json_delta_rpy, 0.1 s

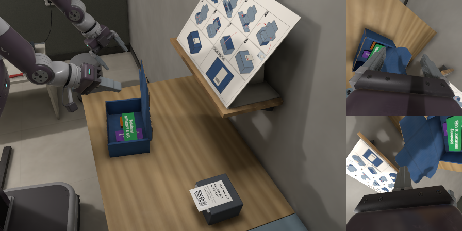R 521 -87 306, 85 18 -49, -52 40 -76, 0. L 522 189 239, 51 0 -86, 76 46 46, 94. Base. Camera 533 -781 846, 18 70 -69, 98 -20 5

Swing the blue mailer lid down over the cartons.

{"right": {"position": {"x": 18.1, "y": 6.7, "z": -1.3}, "rotation": {"roll": -4.1, "pitch": -6.3, "yaw": 2.1}}, "left": {"position": {"x": 18.5, "y": 0.7, "z": -4.9}, "rotation": {"roll": 3.7, "pitch": -2.7, "yaw": -4.1}}}
